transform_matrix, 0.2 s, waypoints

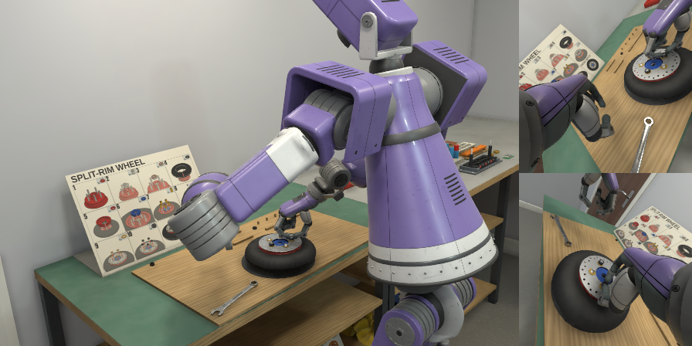R 340 -23 68, 7 12 -99, 64 76 13, 2, tips 18 35 105, 18 58 108, 7 45 63, -10 42 57. L 357 195 122, 0 0 -100, -86 51 0, 9, tips 17 -30 106, 18 -64 108, 6 -43 74, -10 -40 66. Base. Camera -591 967 709, 69 -65 -31, -70 -71 -5
right matrix: -0.765 0.640 0.069 0.340 0.644 0.756 0.116 -0.023 0.022 0.133 -0.991 0.068; gripper: 0.002; thumb: 0.018 0.035 0.105; index: 0.018 0.058 0.108; middle: 0.007 0.045 0.063; ring: -0.010 0.042 0.057
left matrix: -0.506 -0.863 0.002 0.357 -0.863 0.506 -0.001 0.195 0.000 -0.002 -1.000 0.122; gripper: 0.009; thumb: 0.017 -0.030 0.106; index: 0.018 -0.064 0.108; middle: 0.006 -0.043 0.074; ring: -0.010 -0.040 0.066
base: 0.000 0.000 0.000

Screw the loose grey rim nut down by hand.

right matrix: -0.371 0.925 0.080 0.339 0.926 0.362 0.111 -0.023 0.074 0.115 -0.991 0.067; gripper: 0.000; thumb: 0.019 0.042 0.102; index: 0.020 0.049 0.102; ring: -0.011 0.043 0.056
left matrix: -0.506 -0.863 0.002 0.357 -0.863 0.506 -0.001 0.196 0.000 -0.002 -1.000 0.122; middle: 0.006 -0.044 0.074
